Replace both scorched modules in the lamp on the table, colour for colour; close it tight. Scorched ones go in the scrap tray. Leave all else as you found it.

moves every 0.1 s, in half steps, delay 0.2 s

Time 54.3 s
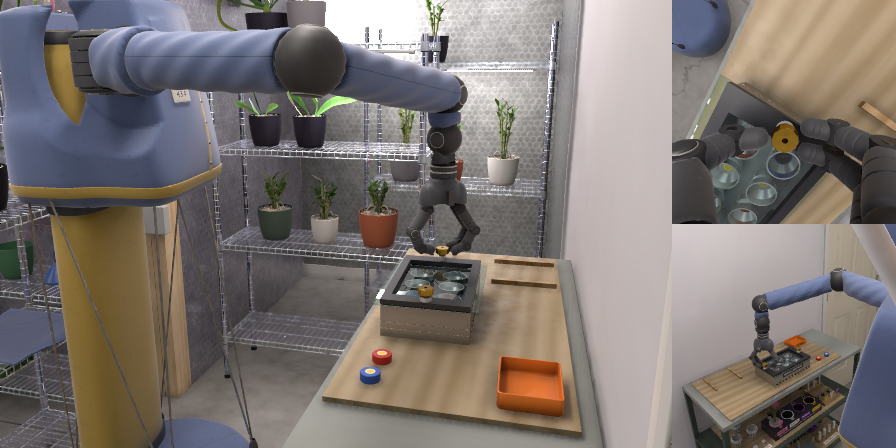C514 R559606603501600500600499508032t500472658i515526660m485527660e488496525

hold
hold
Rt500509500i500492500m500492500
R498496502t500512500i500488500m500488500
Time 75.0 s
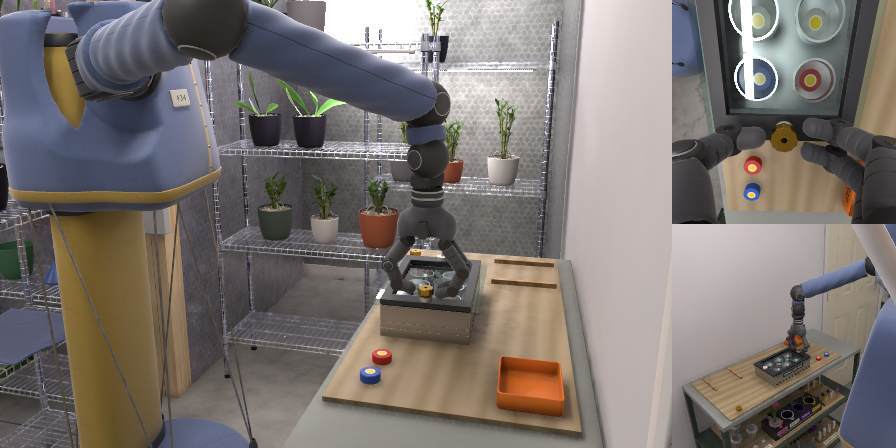C514 R542607540500600500595500469030t500473659i515526660m485526661e453479492

Rt500500497i500501498m500500498
Rt500506495i500497497m500496496
Rt500510494i500493496m500493496
hold
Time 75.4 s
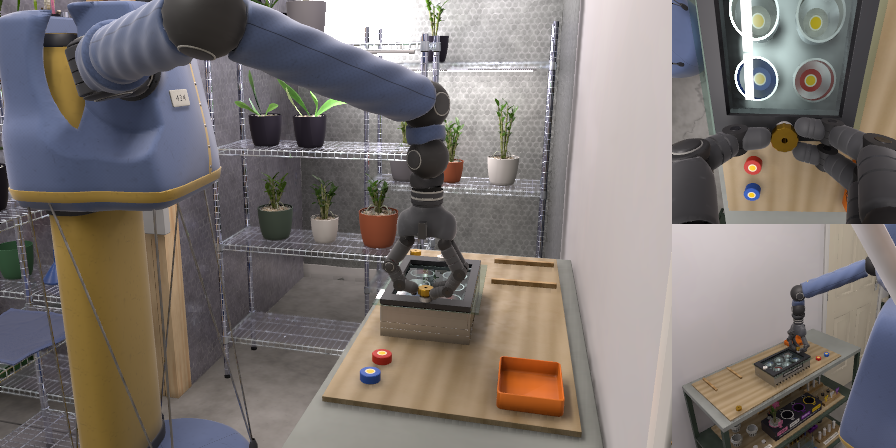C514 R542607540500600500595500469022t500475658i515520659m485520659e453479492

R498494502498480500500t500512495i500492498m500491497
R498494502498440500500e505488505
R500494502500412500500m500491497
R500494502500406500500i500492497e506478509
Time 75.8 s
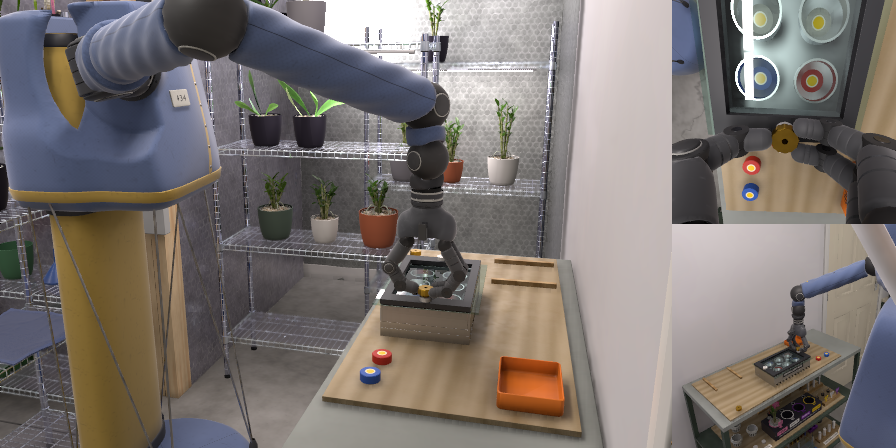C514 R542607540500600499598499481019t500477657i515518658m485519658e453477492

R498496502500406500500
R500496502500404502500m500491496
R500496502500404502500e511480512
R500496502500404500500
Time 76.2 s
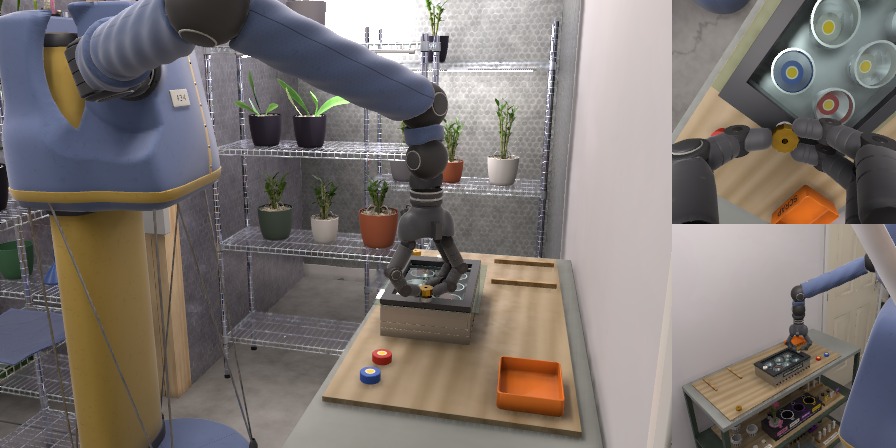C514 R542607540501600500586499551019t500477658i515518659m485518659e454473494

R500496502500404500500e509478512
R498496502500404500500
R500496502498404500500e511478514
R501496504498404500500
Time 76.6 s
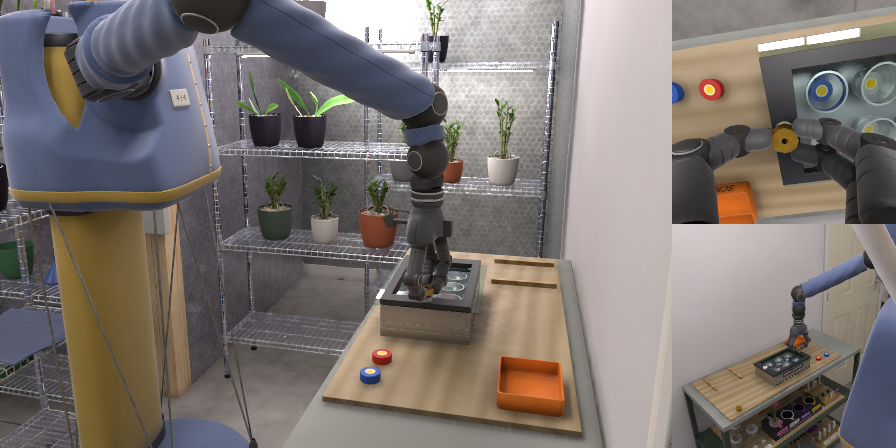C514 R542607539500600501530499595018t500477658i515518659m485518659e455467496

R499496504500404500500e515474519
R499496504500404500500
R499496504498402500500
R499496504500400500500e515472523
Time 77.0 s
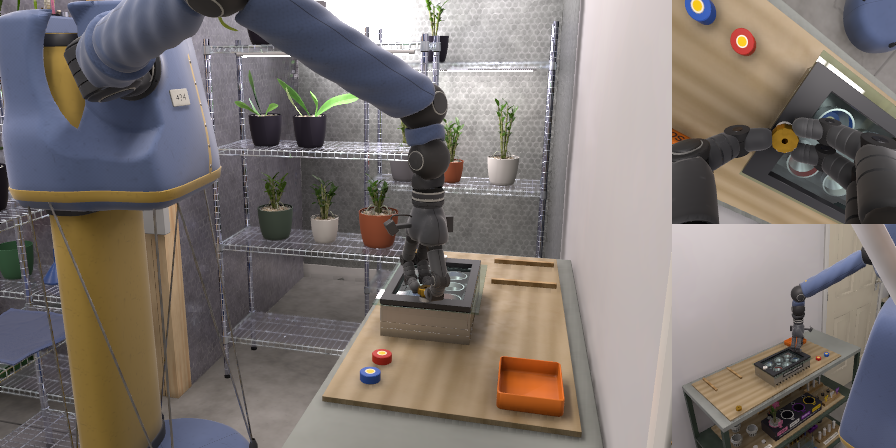C514 R542607539500600501450499587018t500477658i515518659m485518659e457461500

R499496504500398500500
R499496504498400500500
R499496504500404500500e518476525
R499496504500404500500
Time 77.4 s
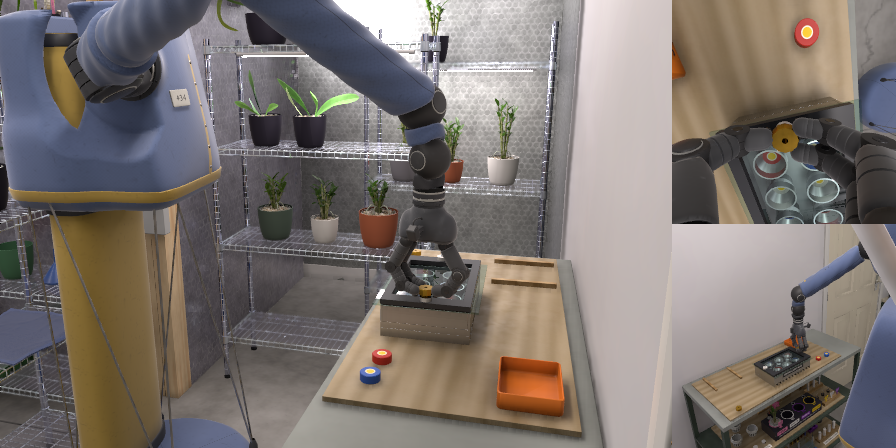C514 R542607540499600500404499528018t500477658i515518659m485518659e460454505

R498496502500404500500e511492514
R498496502500404500500e505504503
R498496502500404500500e504510499
R497496503500404500500e504508499
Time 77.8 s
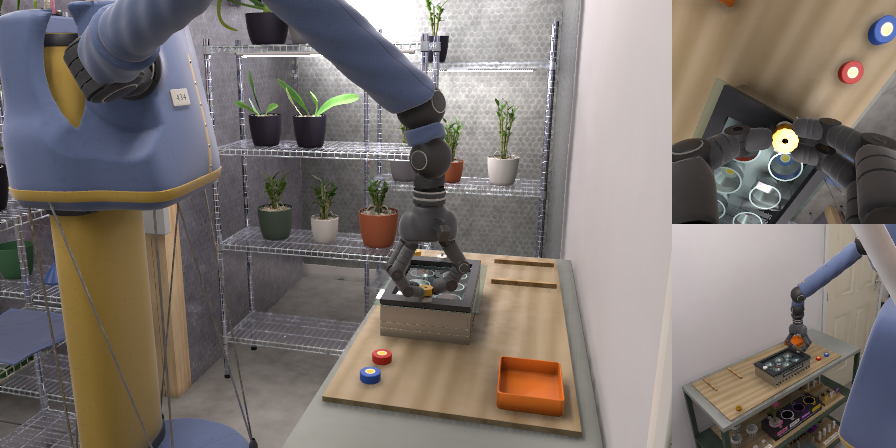C514 R542607540499600501406499465018t500477658i515518659m485518659e462450508

R498496502500404500500e504506501
R498498502500404500500e504506501
R498496502500406500500e502506500
R498496502500406500500e502508498
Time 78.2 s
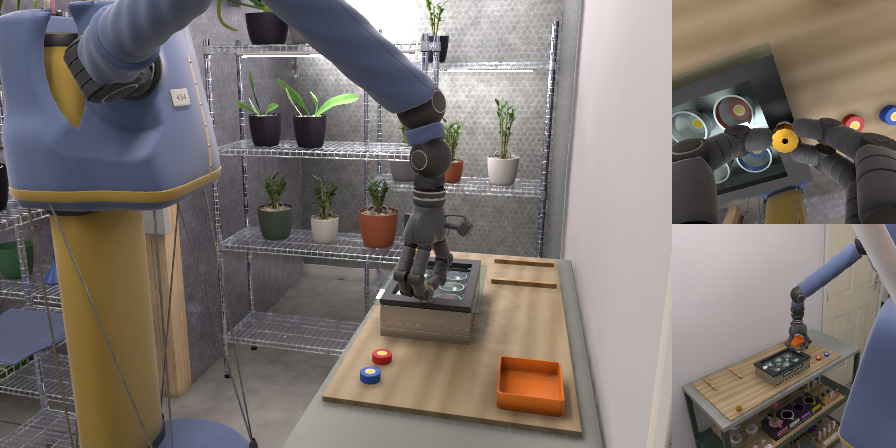C514 R542607540499600500455499411018t500477658i515518659m485518659e462450508

R498498502500414500500e502508498
R498498502500448500500
hold
hold
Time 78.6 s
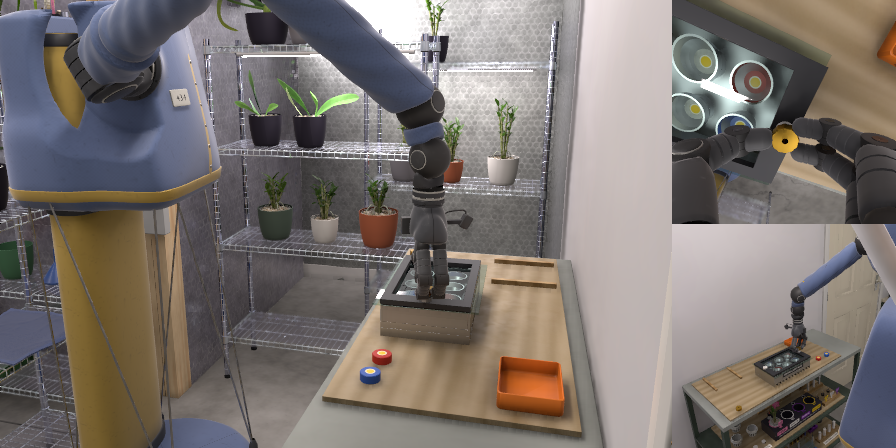C514 R542607540500600500518500402018t500477658i515518659m485518659e462450508

Rt500511495
R498496502500502500500t500505498i500496498m500496498e498516490
R498494502500504500500t500499500i500500501m500499500e495522485
R498496502500504500500t500498500i500501500m500501500e495524485
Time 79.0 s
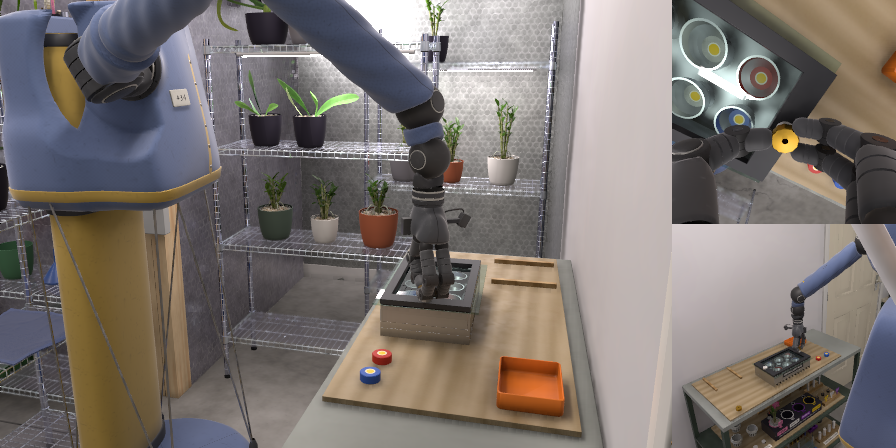C514 R542607540500600499520500402018t500477658i515518659m485519659e462451507

R498496502500508500500t500498500i500503500m500503500e496528484
R498496502500524500500t500497499i500504499m500504499e493538477
R498496502500544500500t500495500i500507500m500506500
R498498502500570500500t500497500
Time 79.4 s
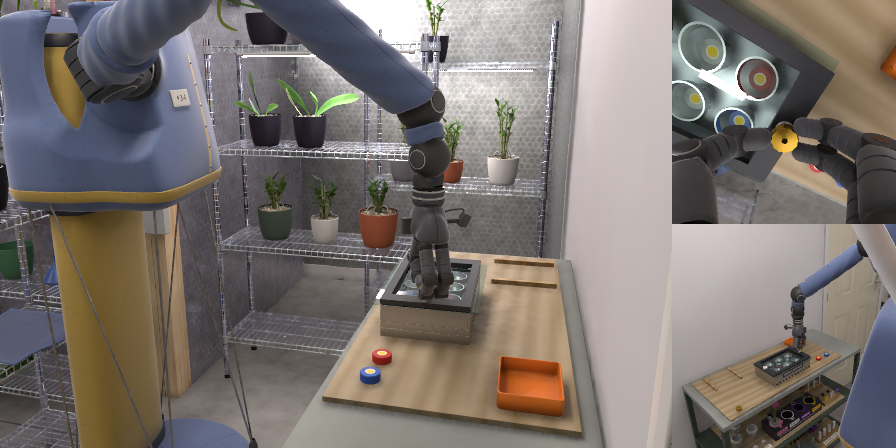C514 R542606540500600500510500401025t500474658i515521659m485522659e460456503

R498496502498590498500i500504501
R498498502498598500500
R498498502500598500500t500501501m500501501e495534485
R498498502500598498500
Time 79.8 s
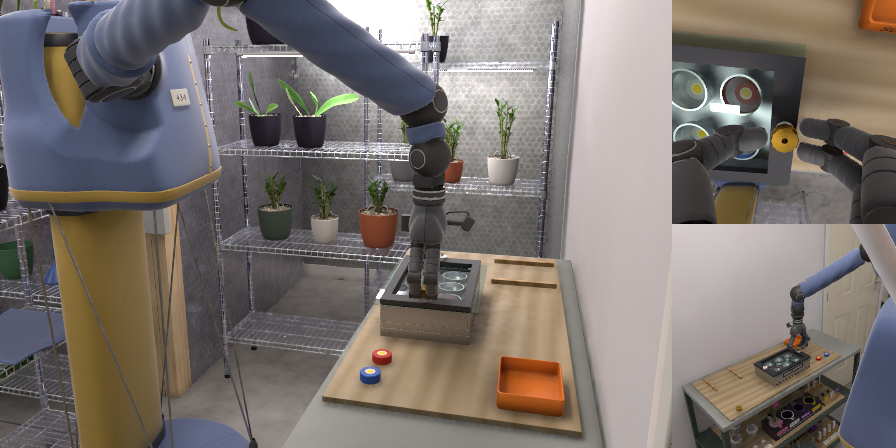C514 R542606540499600500450499414033t500471658i515526660m485526659e458463499

R498496502500598498500e495532487
R498496502500600500500
R498498500500600500500e495530489
R500498502500598500500
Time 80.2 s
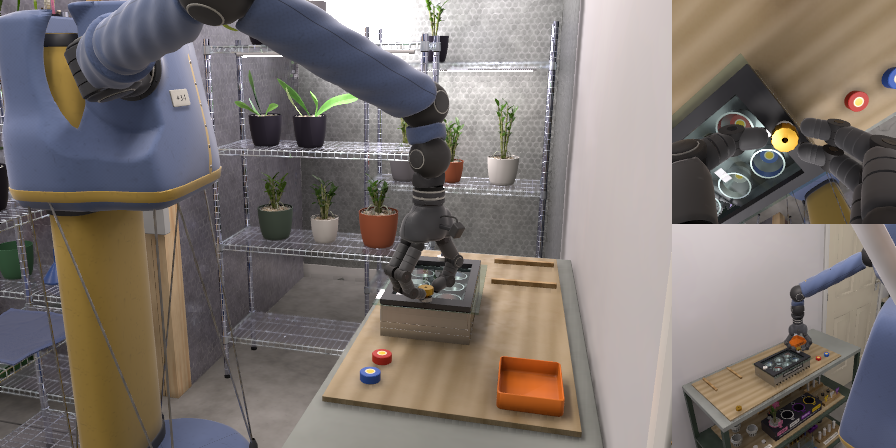C514 R542606540500600500407500463033t500472659i515527660m485527660e456469496

R498496502500596500500
R498496502500594500500e493526489
R497498503500594500500
R498496502500594498500
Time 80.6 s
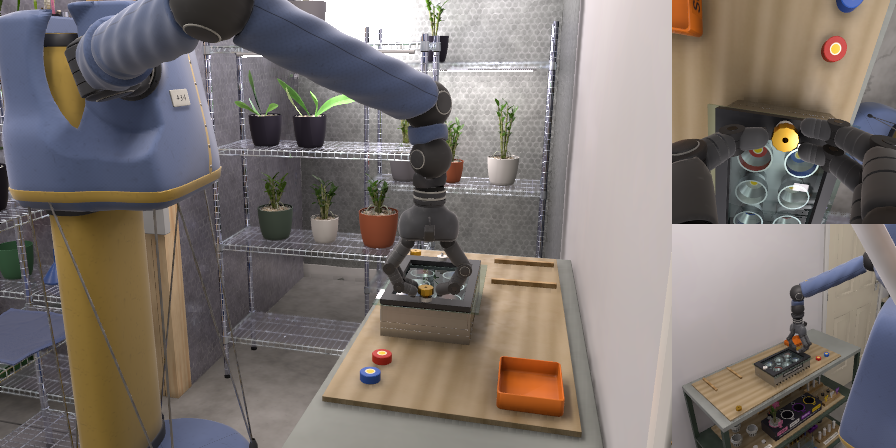C514 R542606539499600501410499545033t500472659i515527660m485527660e454474494

R498498500498594500500e496524493
R497498503500596500500
R499496504500596500500
R496498501500594500500e497522495
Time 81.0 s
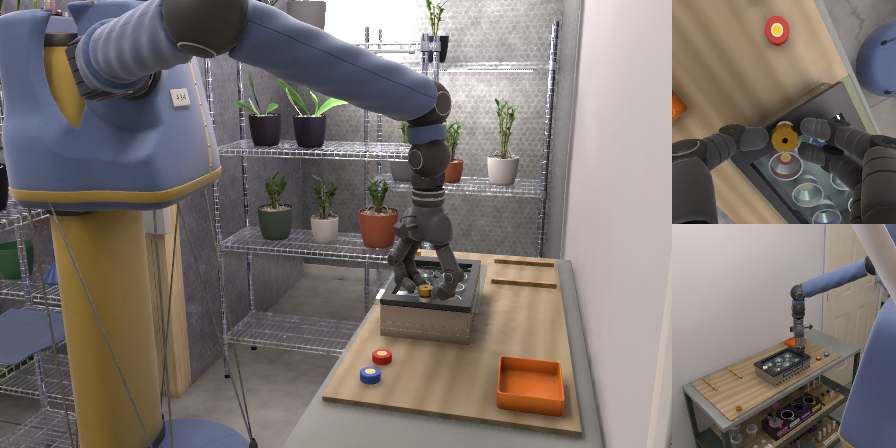C514 R542606539500600501454499589033t500472659i515527660m485527660e453479492

R498496502500594500500
R499496504500594500500
R497498503500594500500e500520498
R498496502500594498500
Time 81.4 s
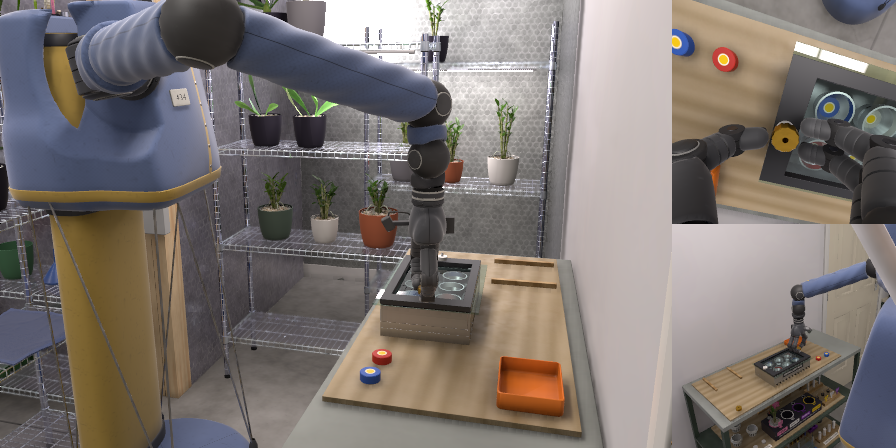C514 R542606540500600501525499597033t500472659i515527660m485527660e452484490

R498496502498594498500
R497498503500594500500
R497498503500594500500e502518500
R498496502500596500500
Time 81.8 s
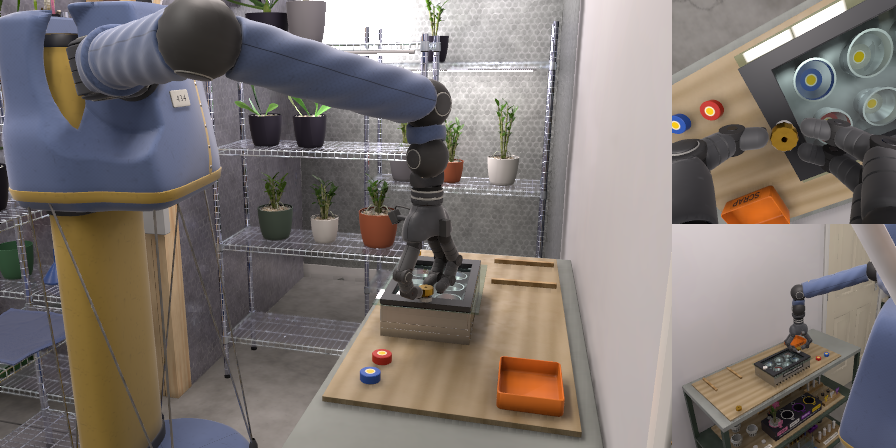C514 R542606540501600500587499549033t500472659i515527660m485527660e451488489

R501496504500594500500
R498498502500592500500e500518498
R498496502500564498500
hold
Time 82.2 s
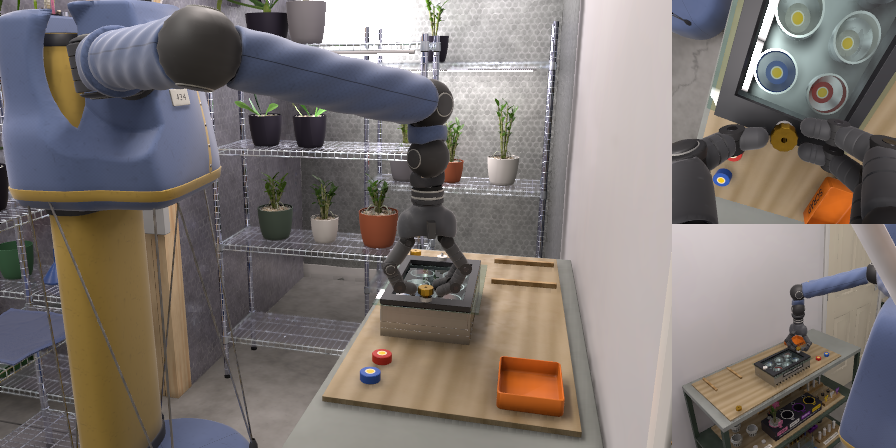C514 R542606540500600500599500487033t500472659i515527660m485527660e451491489

R497498503500504500500
hold
Rt500503500i500498501m500497500
Rt500511500i500489501m500489500
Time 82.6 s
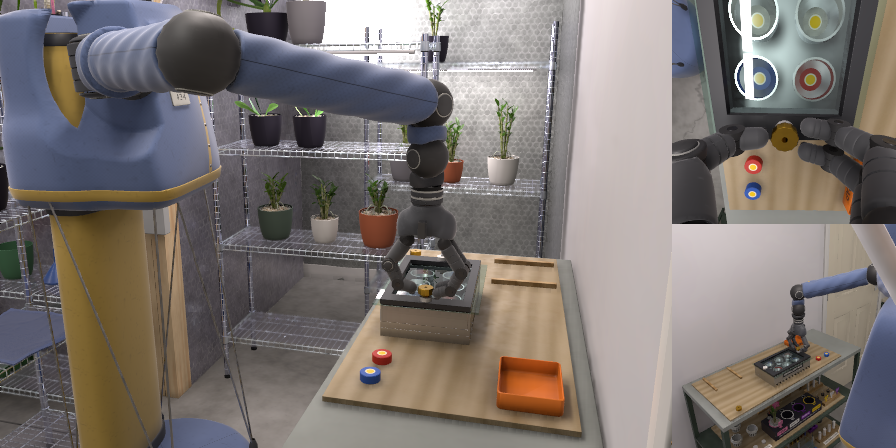C514 R542606540500600500595500468033t500472659i515527660m485527660e450492489

Rt500508500i500492500m500492500
Rt500501499i500499499m500499499
R500496502t500502497i500500498m500500498
Rt500505495i500497496m500498497
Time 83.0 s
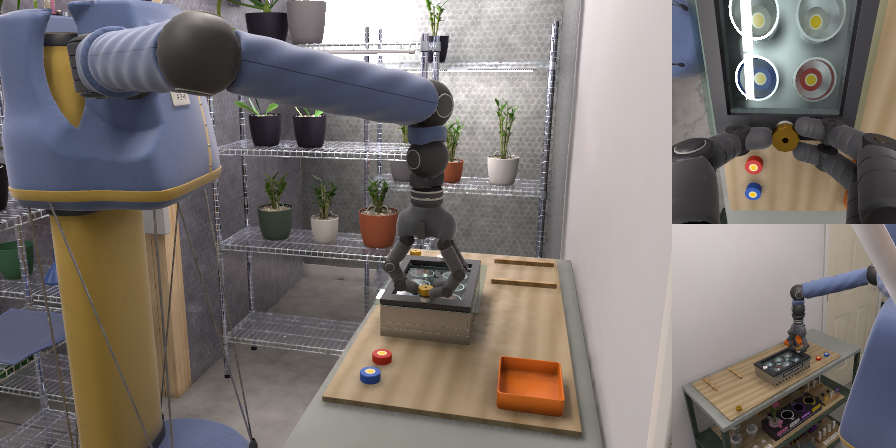C514 R541606540500600500595500468020t500478660i515520661m485520661e450492489

R500496502500496500500t500504497i500498498
R500494502500466500500t500505497i500498499
R500494502500430500500i500498499m500498499
R500494502500408500500t500506497i500497499m500498499e505484505
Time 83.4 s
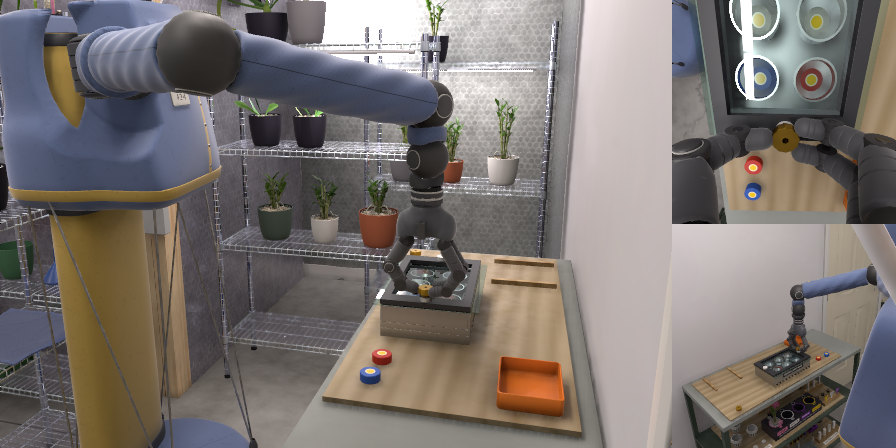C514 R542607540500600500596500473020t500478658i515520658m485519658e450491489

R500496502500402500500
R500494502500402500500t500509497i500495499m500495499
R500494502500404500500e505484505
R500496502498404500500m500495499
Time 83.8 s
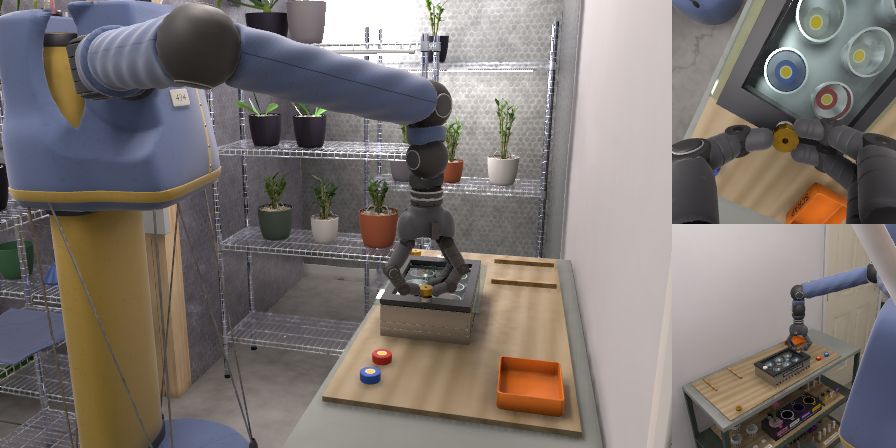C514 R542606540501600500588499547018t500478658i515519658m485518658e450488489

R501496504498402500500
R501496504500402502500m500495498e505482505
R499496504500404502500
R499496504500404500500e508482508
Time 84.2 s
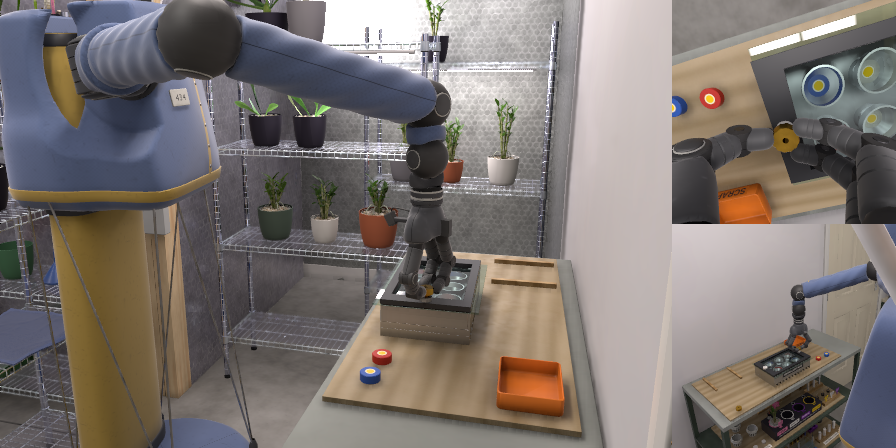C514 R542606539501600500542499591017t500479658i515518659m485518659e451484490

R499496504500404500500
R499496504498404500500
R499496504498404500500e510480510
R497496505500404500500
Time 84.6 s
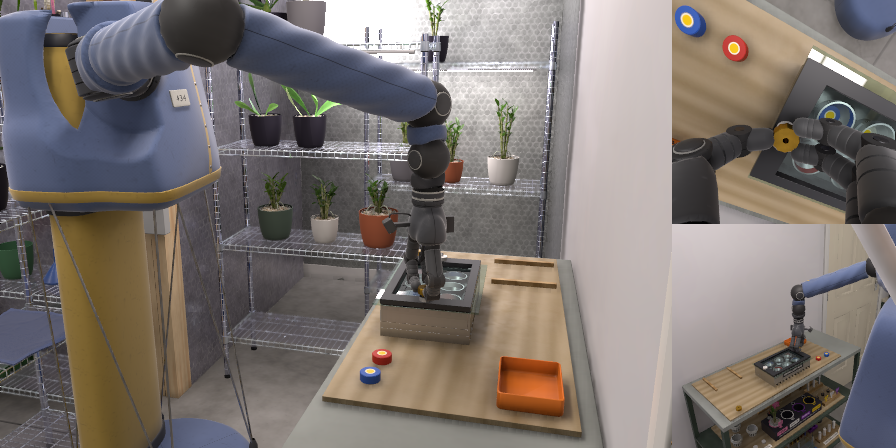C514 R542606539500600501471499596017t500479658i515518659m485518659e452480491

R497496505500402500500e511478512
R497498505500404500500
R497496505500404500500
R497496505498402500500e511480512
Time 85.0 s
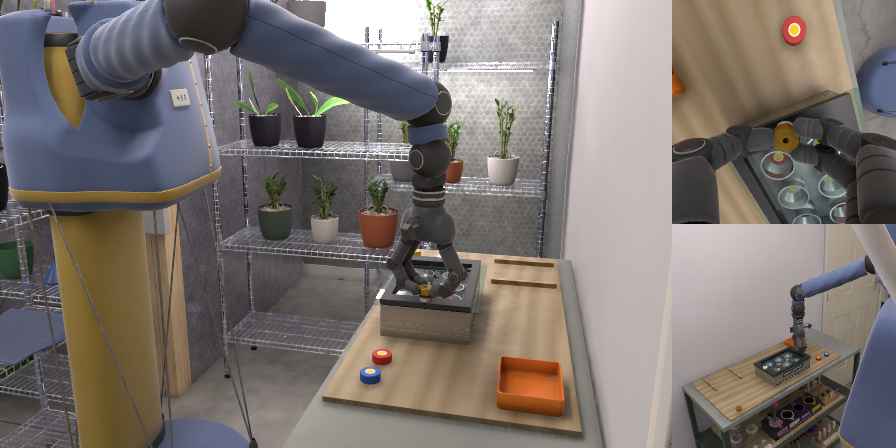C514 R542606539500600501414499552017t500479658i515518659m485518659e454474494

R497498503498404500500
R497496503500406500500e511478514
R497496503500404500500
R497498503500406500500
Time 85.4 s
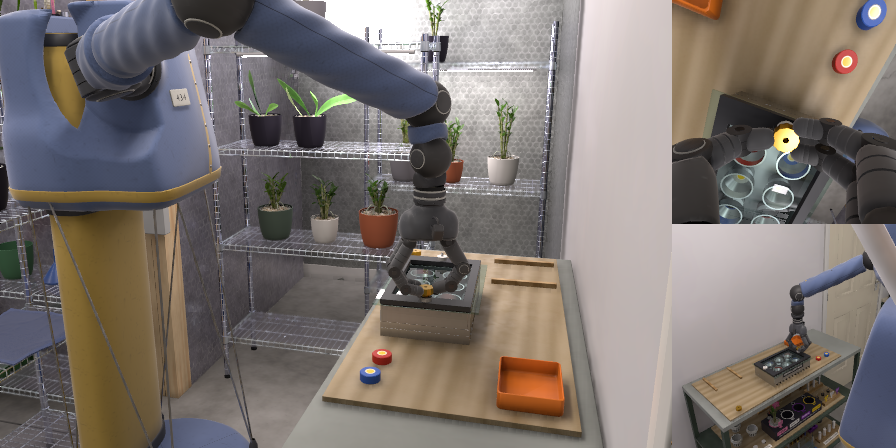C514 R542606540499600500402499481017t500479658i515518659m485518659e456469496

R496498501500406500500e509478514
R496498501500404500500
R496496501500402500500
R496498501500400500500e512476518
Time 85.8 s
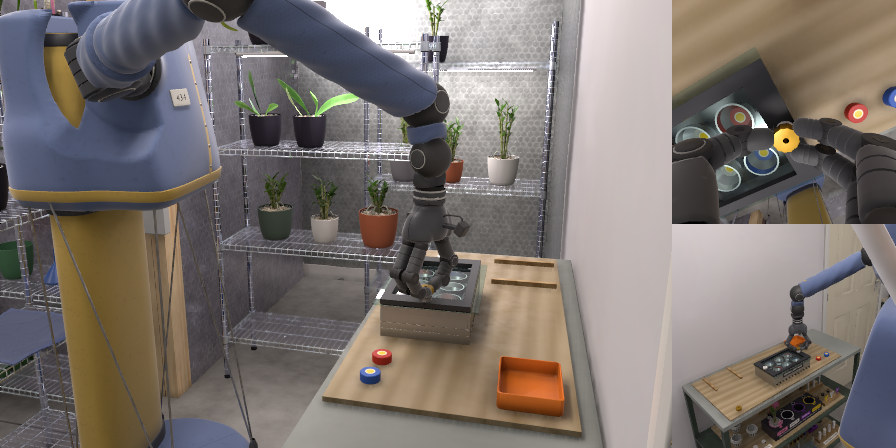C514 R542606540499600500440500420017t500479658i515518659m485518659e458463499

R498498500500398500500
R498498500500418500500
R498498500500460500500
hold
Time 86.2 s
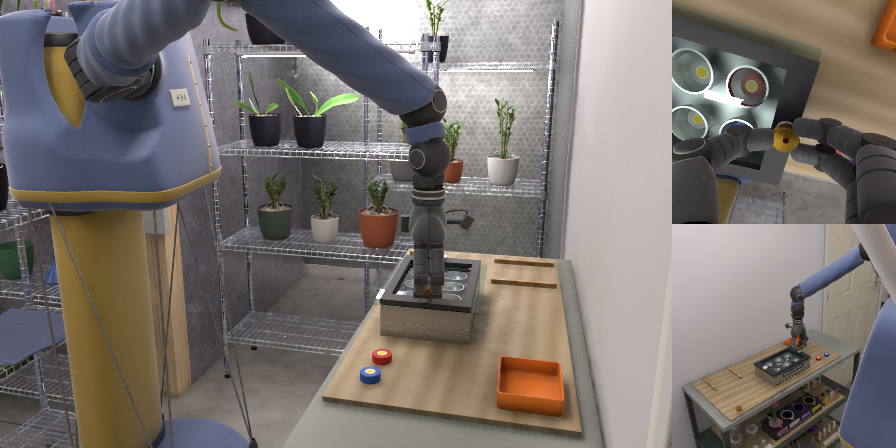C514 R542606540500600500516500401017t500479658i515518659m485518659e459457503

hold
R500496500500504500500t500507496i500497499
R500496500500506500500t500503499i500499500m500498500e498518492
R500496500500506500500t500499500i500501500m500501500e498520490
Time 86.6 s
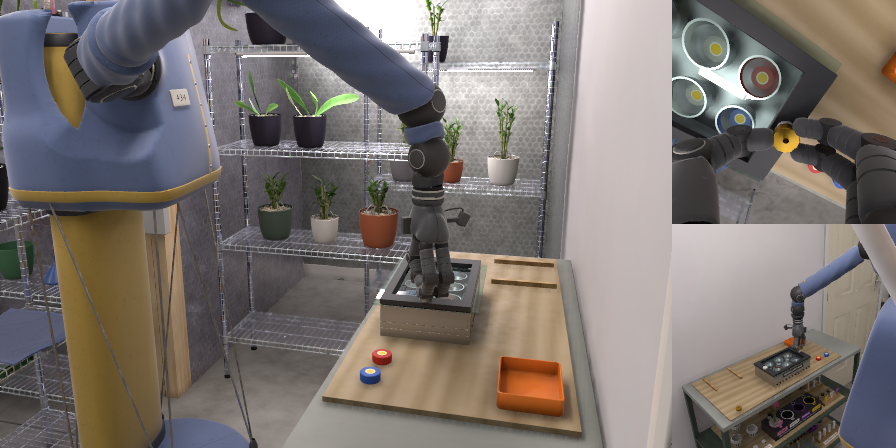C514 R542606540499600500520500402017t500479658i515518659m485518659e459456503

R498496500500508500500t500498500i500502500m500502500
R498498500500526500500t500497500i500504500m500503500
R498498502500546498500t500497500i500505500m500504500
R500496502500570498500t500495500i500506500m500506500
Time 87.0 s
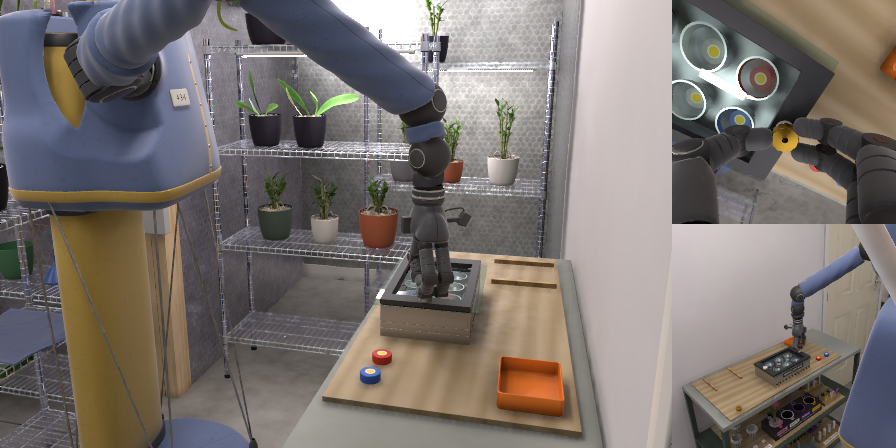C514 R542606540499600500515500401021t500476659i515520659m485520659e459459501

R498496502500590500500i500504501m500505501
R498496502500598500500t500498500i500503501e497530488
R498498502500600500500m500502501
R498496502500598500500
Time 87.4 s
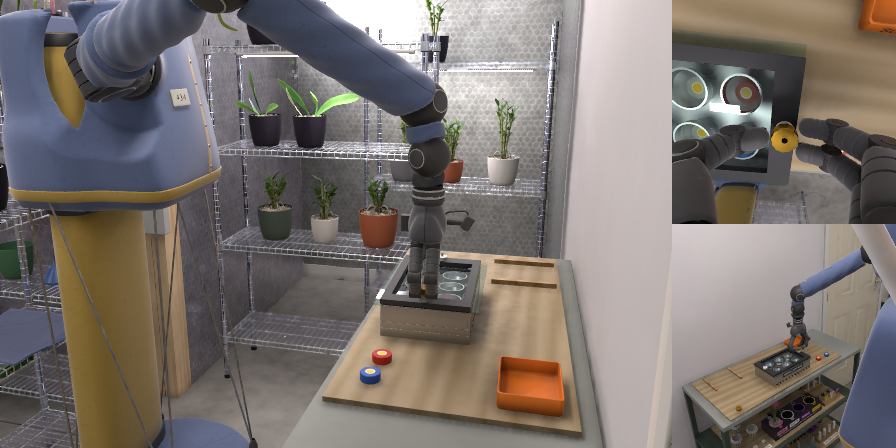C514 R542606540500600500458500409032t500471659i515526659m485525659e457464498

R498498502500598500500
R498498502500598500500e498526492
R498496502498596500500
R498496502498594500500
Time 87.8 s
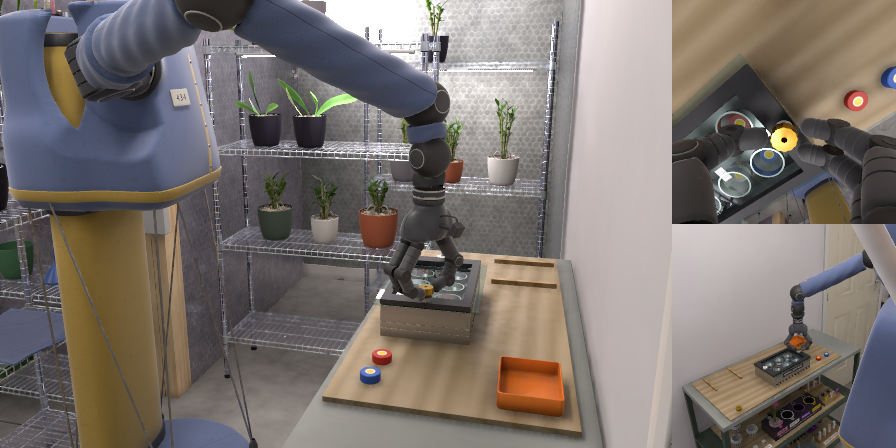C514 R542606540499600501407500463033t500471659i515527660m485527660e455470495

R498498502500596498500
R498498500500594498500e493530489
R498496500500594500500
R498496502500594500500e499522496
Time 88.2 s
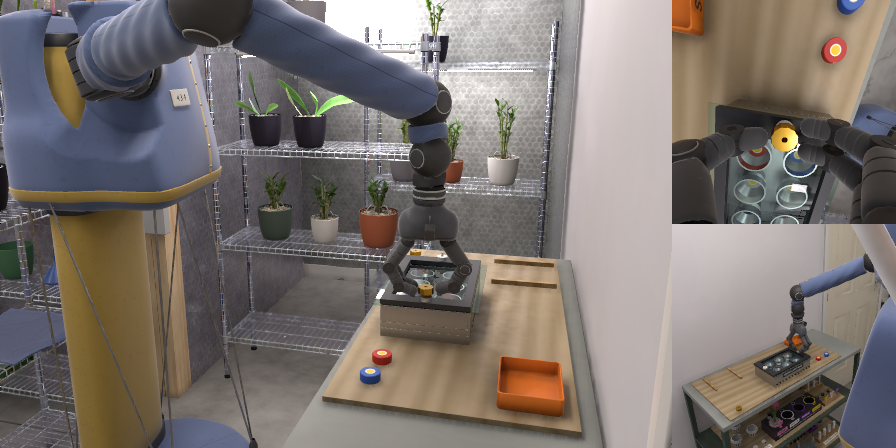C514 R542606539500600500410500543033t500471659i515527660m485527660e454476493

R498498502500594500500
R498496502500596500500
R497498503500594500500e494524491
R497498503500594500500
